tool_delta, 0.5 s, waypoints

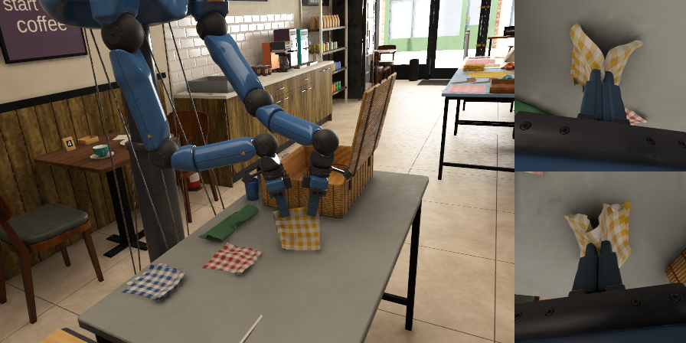R 45 545 1106, 21 98 -2, 7 1 100, 6. L 128 545 1101, -20 98 1, -6 0 -100, 3. Base. Camera 1451, -3 34 94, 100 7 0

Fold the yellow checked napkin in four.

R489492471500499483499 L497496468492501485502
